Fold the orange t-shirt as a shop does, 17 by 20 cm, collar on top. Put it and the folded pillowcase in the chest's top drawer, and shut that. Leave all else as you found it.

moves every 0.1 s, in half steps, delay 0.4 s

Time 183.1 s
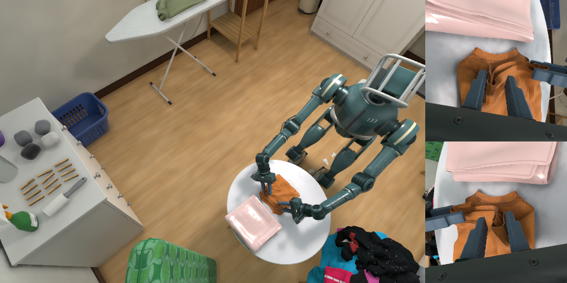C562 R590848346522567430427560534028e628816441 L604848330432567531475440576028e705806352

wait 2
R497498505 L503498495
R491498510500500500505 L509496490500500500505
R486496514 L516496485
R483496519500500500508 L519496483500500498505
R481496521502500502500 L519498483497500496500
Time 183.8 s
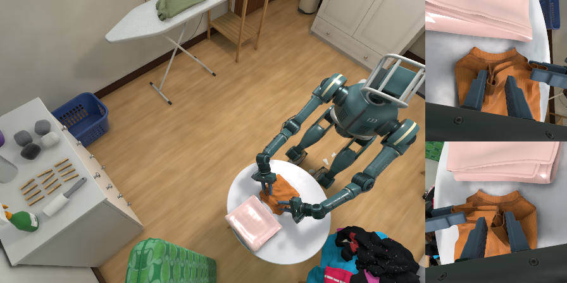C562 R591848346522568430427559534028e628816441 L603848331432567531475440576028e705807352

R480498524507498505505 L520498485495500495506
R477498522509498507500 L520500487493502493500e503512506
R479500522509498507503 L520500485492500491500e493520519
R485502519509498507500 L516502487492500491500e493516517
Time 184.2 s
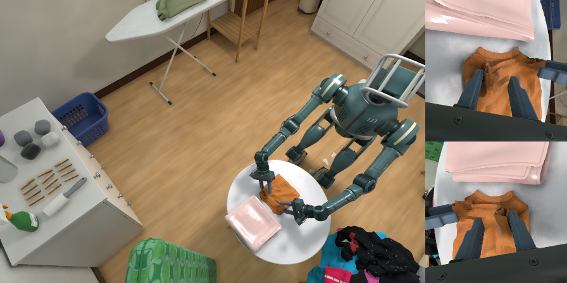C562 R588847348522568430427559534038e627817442 L606847328433567531475440576038e707807350

R488502512 L514504488495500493500e499506506
R493500505502500502500 L507500495497500496500e500502502
L502500498500500498503
L500500500500500500500
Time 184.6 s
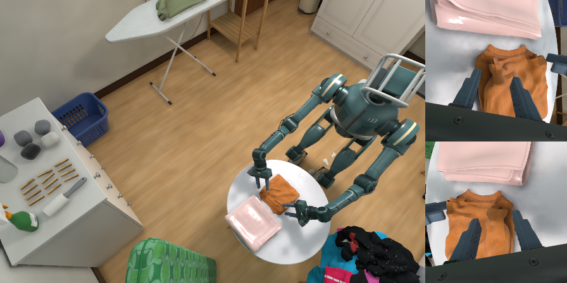C562 R584847353520572434424555536046e624815444 L610847325436572528473445579044e708810351

hold
hold
hold
R504500499500500500505 L498502502500500500505
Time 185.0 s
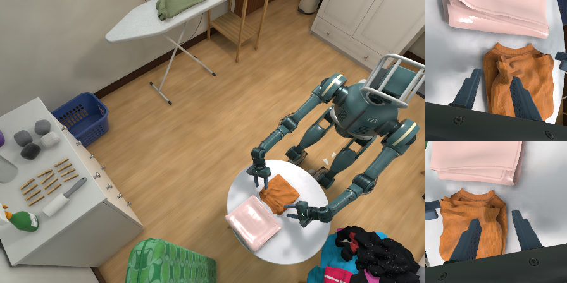C562 R582847355519574436423552537046e623814444 L612847323439575526471448580044e708810352

R506502497498500500516 L497502505500500502515
R508504497498502498500 L495504509501500504500
R508506497495502497509 L495506509503500506504
R508508497 L497508507
